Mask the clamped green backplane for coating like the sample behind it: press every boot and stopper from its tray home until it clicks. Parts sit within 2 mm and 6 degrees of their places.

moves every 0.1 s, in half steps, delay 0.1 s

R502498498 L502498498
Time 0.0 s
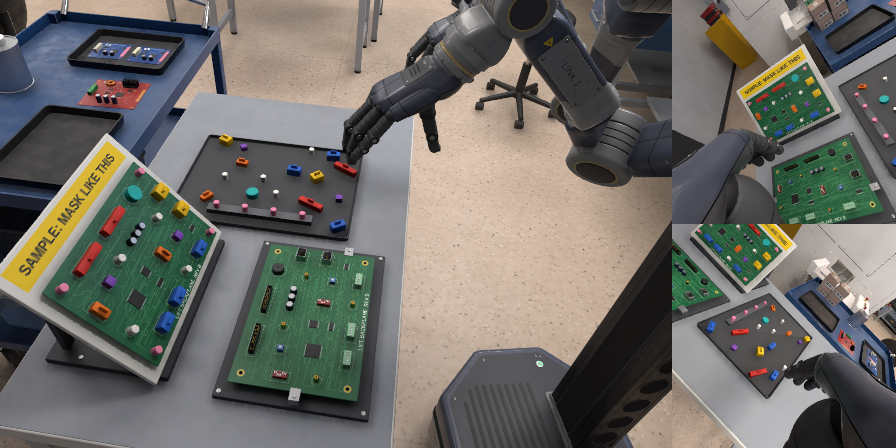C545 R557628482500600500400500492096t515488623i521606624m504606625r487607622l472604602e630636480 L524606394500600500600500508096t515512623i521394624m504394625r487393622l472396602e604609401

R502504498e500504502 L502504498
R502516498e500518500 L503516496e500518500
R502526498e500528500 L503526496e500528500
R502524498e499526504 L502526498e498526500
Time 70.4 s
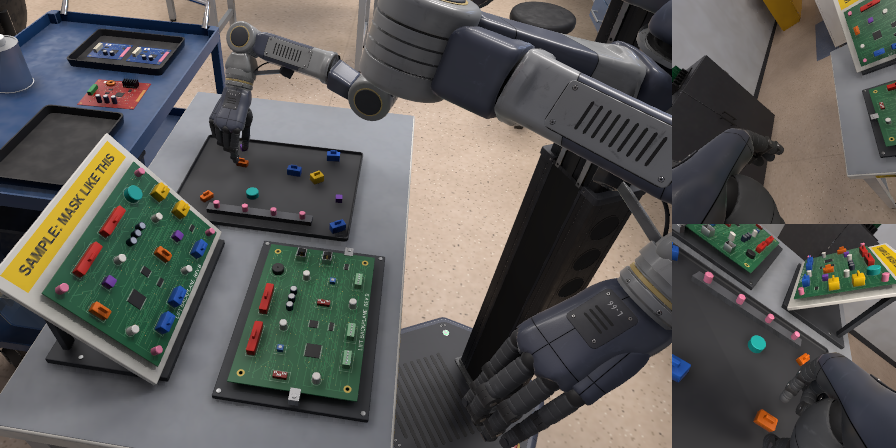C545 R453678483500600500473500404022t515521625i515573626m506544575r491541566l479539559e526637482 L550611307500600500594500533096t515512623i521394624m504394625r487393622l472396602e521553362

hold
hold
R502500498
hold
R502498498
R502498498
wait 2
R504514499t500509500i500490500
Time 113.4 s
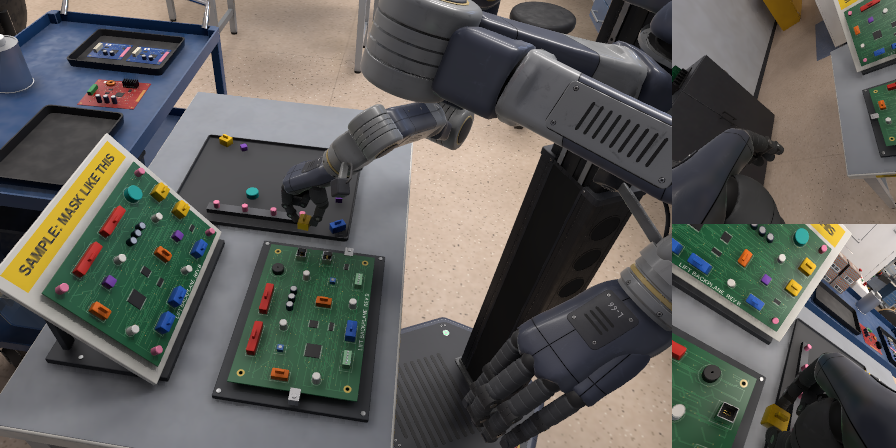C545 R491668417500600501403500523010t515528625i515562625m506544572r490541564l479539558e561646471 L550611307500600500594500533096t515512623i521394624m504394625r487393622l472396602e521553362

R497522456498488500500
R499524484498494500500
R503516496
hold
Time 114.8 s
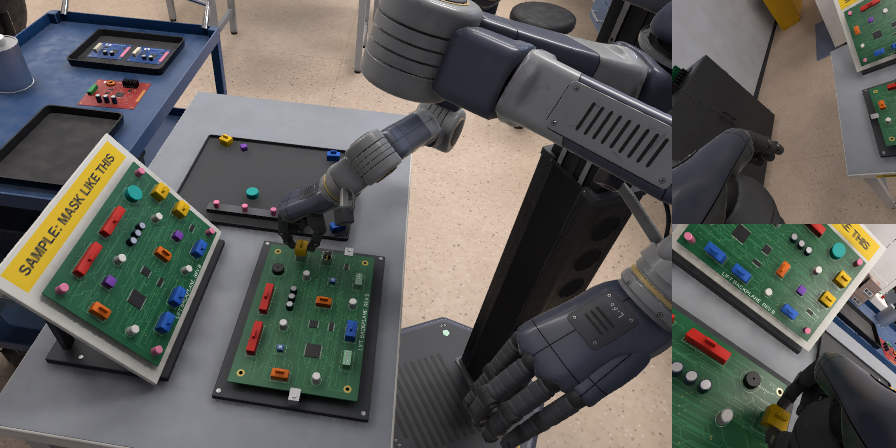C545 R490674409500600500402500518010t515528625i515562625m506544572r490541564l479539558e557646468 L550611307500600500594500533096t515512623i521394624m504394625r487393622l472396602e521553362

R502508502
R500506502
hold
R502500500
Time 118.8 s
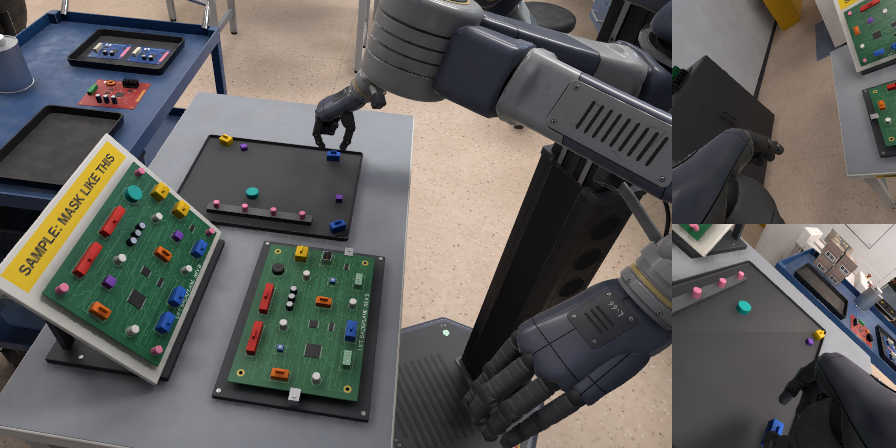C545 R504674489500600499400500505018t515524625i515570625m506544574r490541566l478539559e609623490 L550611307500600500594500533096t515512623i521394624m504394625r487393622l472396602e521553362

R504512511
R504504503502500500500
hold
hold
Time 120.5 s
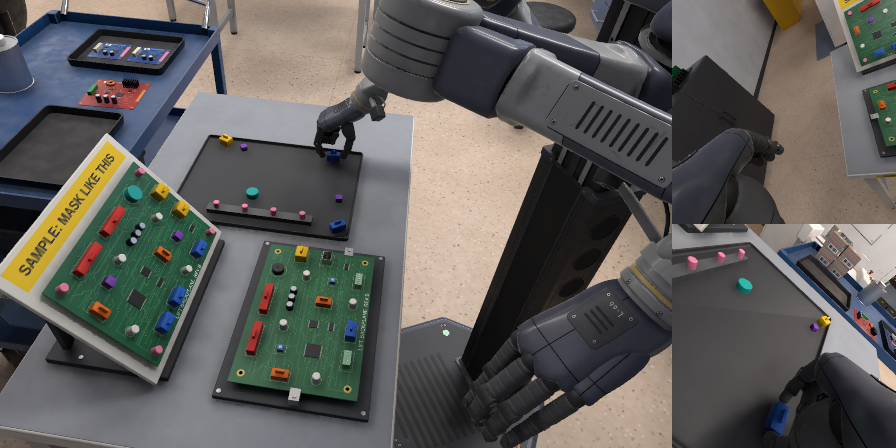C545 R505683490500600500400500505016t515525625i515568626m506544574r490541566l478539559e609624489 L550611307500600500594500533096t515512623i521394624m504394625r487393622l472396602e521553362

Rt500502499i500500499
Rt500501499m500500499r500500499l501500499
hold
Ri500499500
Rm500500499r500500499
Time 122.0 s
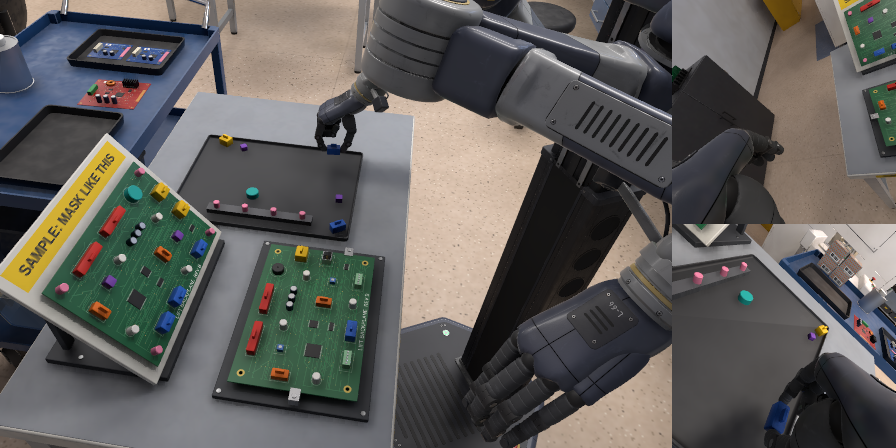C545 R505675486499600500400499495016t515525624i515569625m506544572r490541565l479539558e609621493 L550611307500600500594500533096t515512623i521394624m504394625r487393622l472396602e521553362

R514472395500450498500
R516486385498448500500e471502543
R516492383498448500500e460512537
R516494383500450500500e448526526
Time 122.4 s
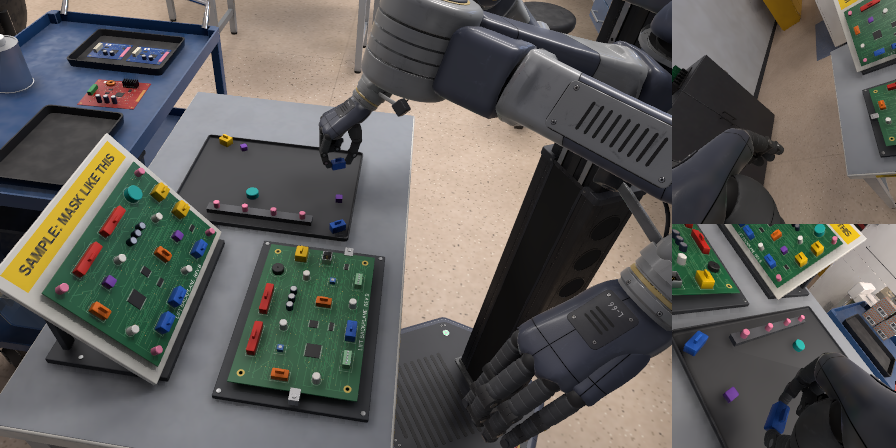C545 R508671464500600500408500462016t515525624i515569625m506544572r490541565l479539558e606621499 L550611307500600500594500533096t515512623i521394624m504394625r487393622l472396602e521553362

R516494383500450500500
R518494383498450500500
R516494383498450500500
R516494383500448500500
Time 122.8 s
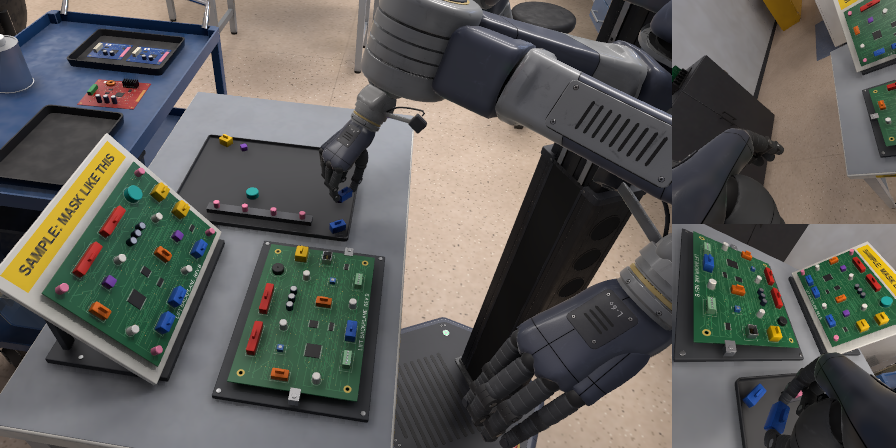C545 R511669439500600500428500430016t515525624i515569625m506544572r490541565l479539558e593629503 L550611307500600500594500533096t515512623i521394624m504394625r487393622l472396602e521553362

R516492385500448500500
R516492385498450500500
R516492383498450500500
R517494387498452500500
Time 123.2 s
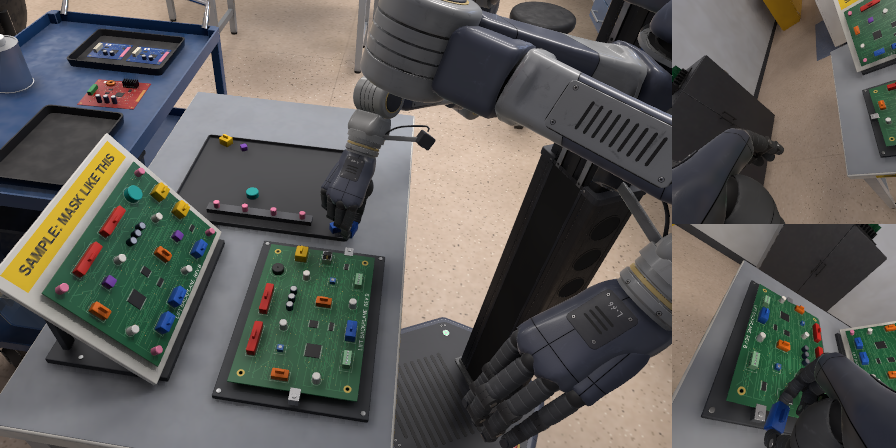C545 R514668410500600500465500406016t515525624i515569625m506544572r490541565l479539558e571643486 L550611307500600500594500533096t515512623i521394624m504394625r487393622l472396602e521553362

R513504407500464500500
R510514431500476500500
R508522461498488500500
R503524486498496500500
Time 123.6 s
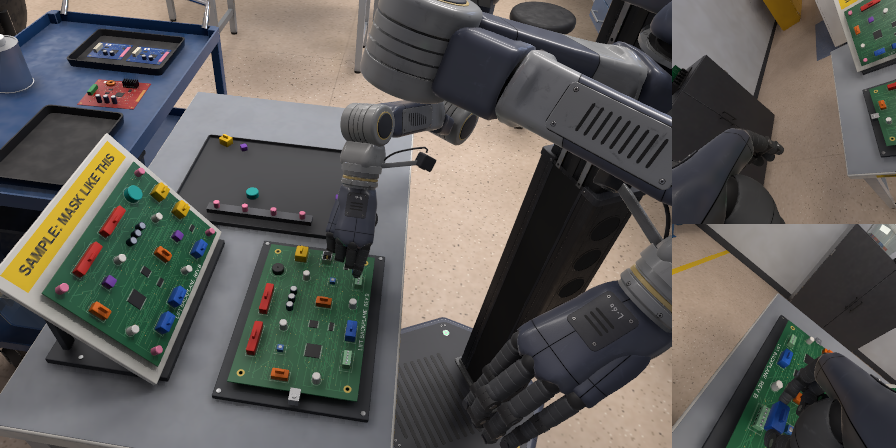C545 R516671393500600500485501401016t515525624i515569625m506544572r490541565l479539558e564646474 L550612307500600500594500533096t515512623i521394624m504394625r487393622l472396602e521553362

R502514498
R502504502
hold
hold
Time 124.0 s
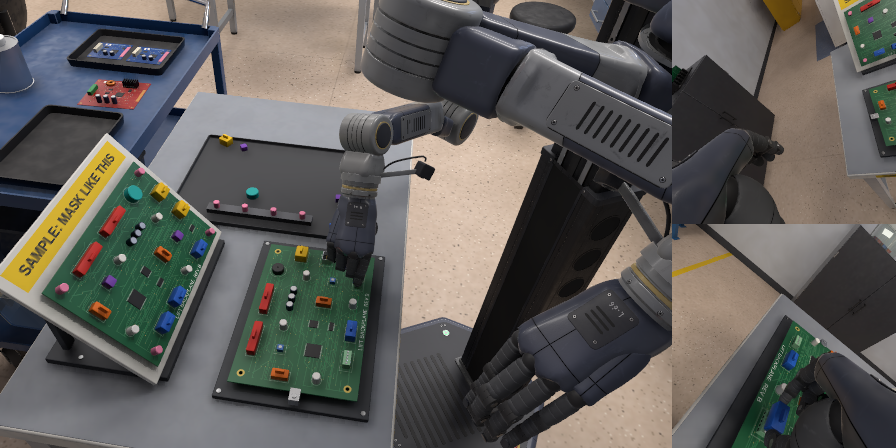C545 R516673393501600500485500401016t515525624i515569625m506544572r490541565l479539558e564646475 L550611307500600500594500533096t515512623i521394624m504394625r487393622l472396602e521553362

R504500503500502502500
R505500505500504502500
R503506505
R501512504
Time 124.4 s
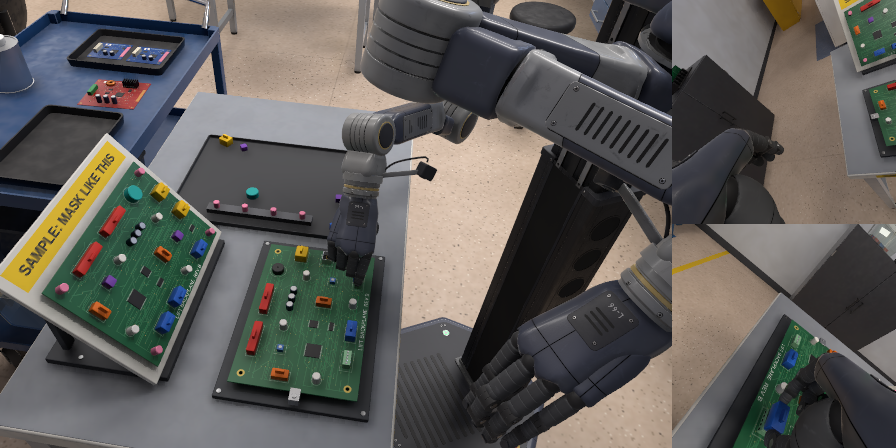C545 R517673393500600500483500401016t515525624i515569625m506544572r490541565l479539558e565646476 L550611307500600500594500533096t515512623i521394624m504394625r487393622l472396602e521553362

R502512502
R502510500
R502510500
R502508502
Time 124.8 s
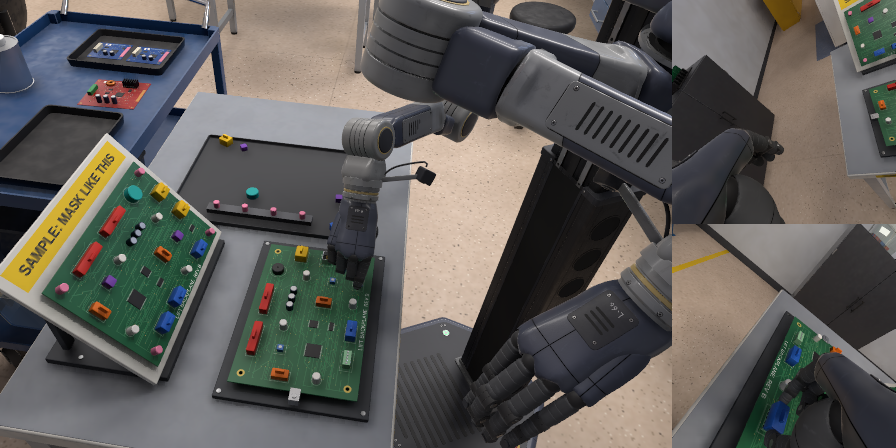C545 R517676394500600500483500401016t515525624i515569625m506544572r490541565l479539558e565646477 L550611307500600500594500533096t515512623i521394624m504394625r487393622l472396602e521553362

hold
hold
hold
R502504500
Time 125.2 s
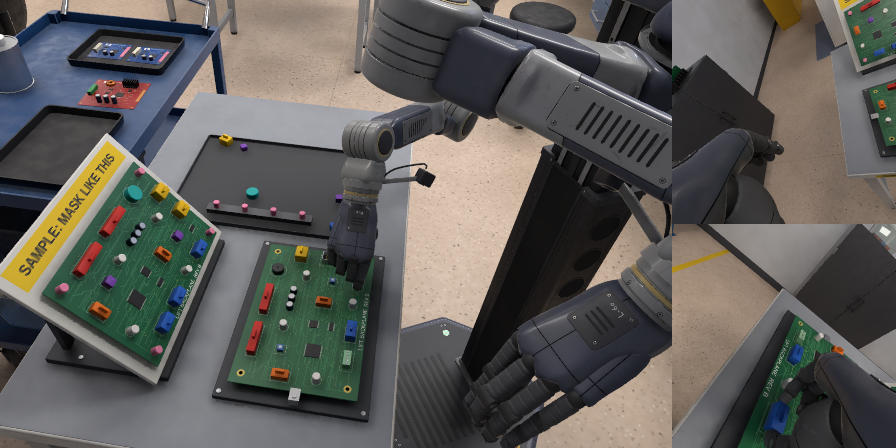C545 R517677394500600500483500401016t515525624i515569625m506544572r490541565l479539558e565646477 L550611307500600500594500533096t515512623i521394624m504394625r487393622l472396602e521553362

R502506500t500499500i499500500
R502506502t500498500i500502500
R502498502t500497500i500503500
R502482502t500497500i500504500
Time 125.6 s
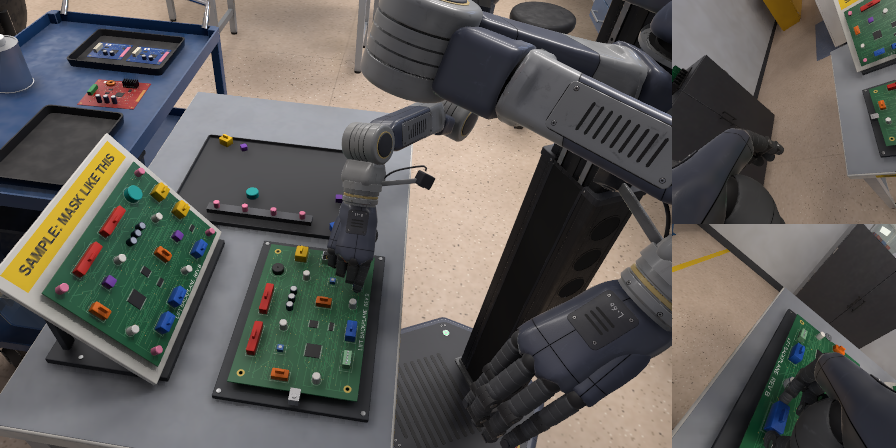C545 R517678394500600500483500401019t515523624i515570625m506544572r490541565l479539558e565646477 L550611307500600500594500533096t515512623i521394624m504394625r487393622l472396602e521553362

R502466502t500497500m500500501r500500501
R501468504l500500501
R502476509i500501500
R502488519m500500501
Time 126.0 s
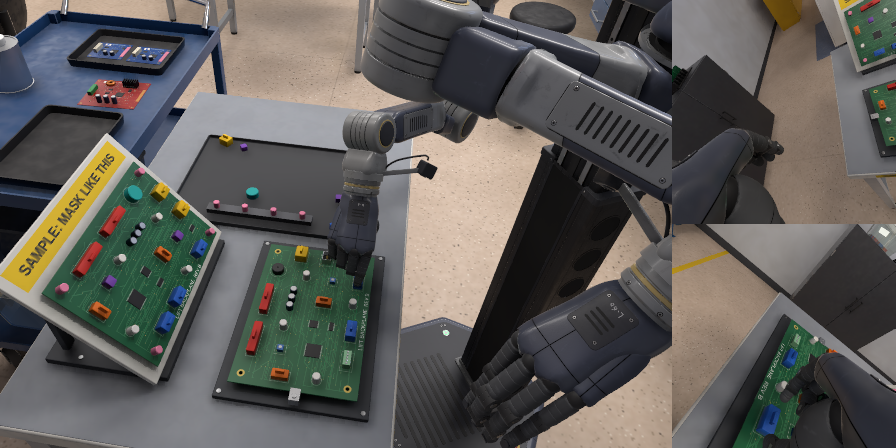C545 R517672395500600500483500401023t515521624i515573625m506544573r490541565l479539559e565646476 L550612307500600500594500533096t515512623i521394624m504394625r487393622l472396602e521553362

R503496527
R504500529
R503500523
R503508515
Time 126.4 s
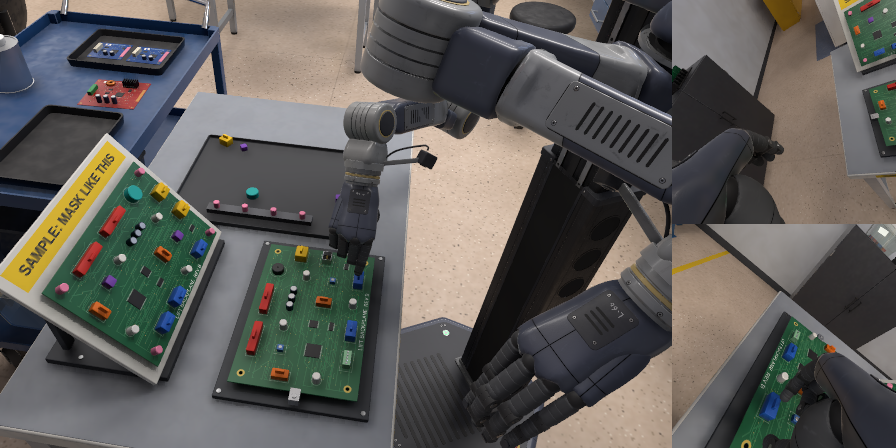C545 R517671400500600500483500401023t515520624i515574625m506544574r490541566l479539559e567645480 L550611307500600500594500533096t515512623i521394624m504394625r487393622l472396602e521553362

R501516506
R502520502
R502522502
R503522505
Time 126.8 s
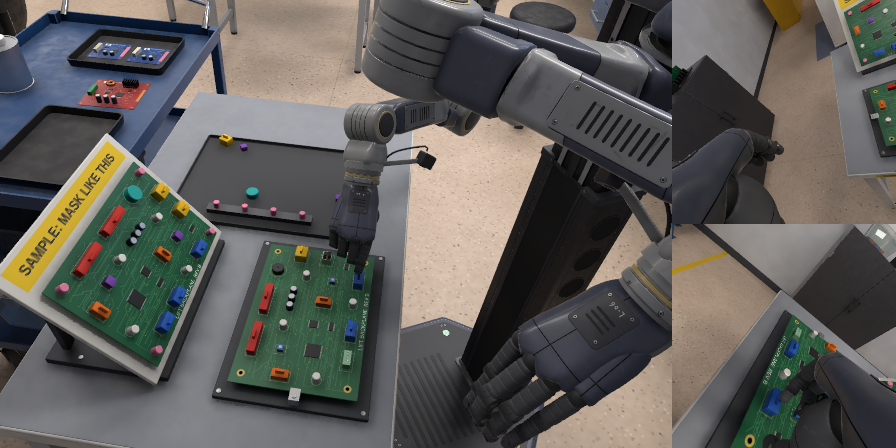C545 R517673400499600498483498401022t515520624i515571624m506544574r490541566l479539559e568644481 L550611307500600500594500533096t515512623i521394624m504394625r487393622l472396602e521553362

R501518506i500503501
R501504506
R501488506i500505502
R498478518
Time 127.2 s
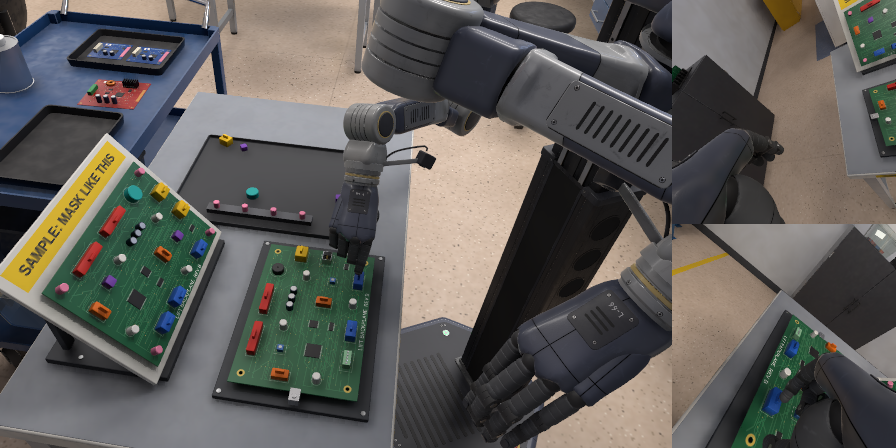C545 R517673401500600499483499401023t515520624i515573625m506544574r490541566l479539559e568645481 L550612307500600500594500533096t515512623i521394624m504394625r487393622l472396602e521553362

R496474538502498500500i500501500
R490486578500494500500i500498499
R483500611500490500500e533486536
R480508625500488500500
